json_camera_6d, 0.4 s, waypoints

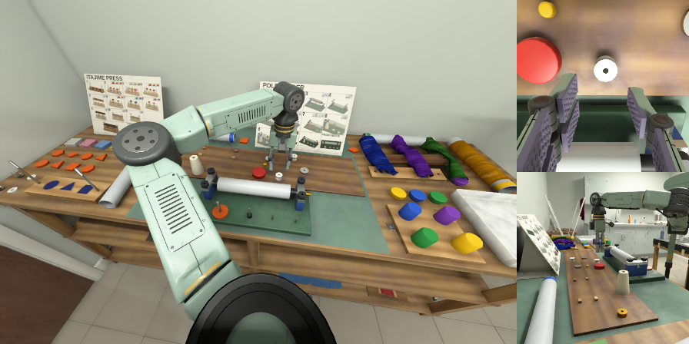R 79 -30 645, 0 71 70, 99 10 -10, 46. Base. Head 2 45. Camera 530, 0 -71 -71
{"arm": {"position": [0.079, -0.030, 0.645], "rotation": [0.146, -0.694, 0.705, 0.989, 0.105, -0.102], "gripper": 0.046}, "base": [0.000, 0.000, 0.000], "head": [0.032, 0.785]}

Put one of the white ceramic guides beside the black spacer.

{"arm": {"position": [0.084, -0.015, 0.675], "rotation": [0.145, -0.701, 0.699, 0.989, 0.104, -0.102], "gripper": 0.046}, "base": [0.000, 0.000, 0.000], "head": [0.031, 0.785]}
